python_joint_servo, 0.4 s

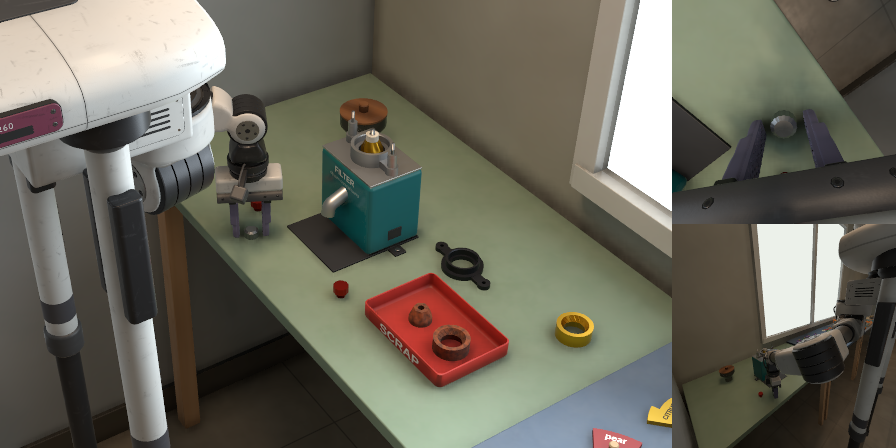R joints -103 93 117 127 105 66 -89, 498 245 16, 0 0 -100, -89 45 0, 40. Torso joints 667. Base. Camera -245 -1120 1212, 44 66 -61, 83 -55 2
arm.servo_j([-1.799, 1.625, 2.044, 2.214, 1.824, 1.159, -1.558])
arm.gripper.move(0.040)
torso.move(0.667)
base.move(0.000, 0.000, 0.000)

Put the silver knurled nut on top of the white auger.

arm.servo_j([-1.792, 1.624, 2.046, 2.210, 1.824, 1.163, -1.560])
arm.gripper.move(0.000)
